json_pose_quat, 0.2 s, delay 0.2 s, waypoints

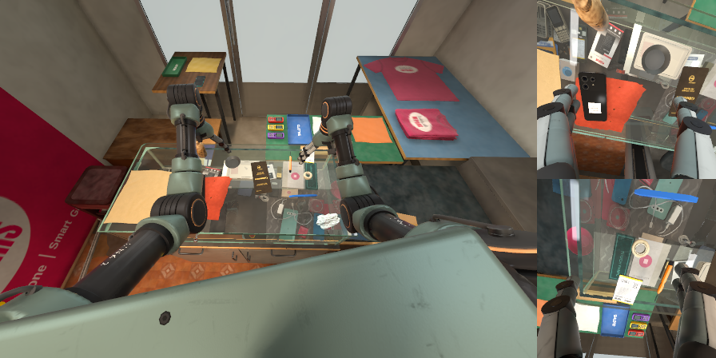R 544 -303 425, 0 0 -100, 0 100 0, 126, tips 0 -75 146, 12 74 147, -12 74 147. L 608 129 474, 0 0 -100, 0 -100 0, 126, tips 0 75 145, 12 -74 147, -12 -74 147. Base. Camera 123 -14 1014, 51 -10 -85, -19 -98 0
{"right": {"position": [0.544, -0.303, 0.425], "rotation": [0.000, 0.000, 1.000, 0.001], "gripper": 0.126, "thumb": [0.000, -0.075, 0.146], "index": [0.012, 0.074, 0.147], "middle": [-0.012, 0.074, 0.147]}, "left": {"position": [0.608, 0.129, 0.474], "rotation": [0.001, -1.000, 0.000, 0.001], "gripper": 0.126, "thumb": [0.000, 0.075, 0.145], "index": [0.012, -0.074, 0.147], "middle": [-0.012, -0.074, 0.147]}, "base": [0.000, 0.000, 0.000]}

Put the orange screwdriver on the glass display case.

{"right": {"position": [0.551, -0.289, 0.420], "gripper": 0.120, "thumb": [0.000, -0.066, 0.146], "index": [0.012, 0.065, 0.147], "middle": [-0.012, 0.065, 0.147]}}
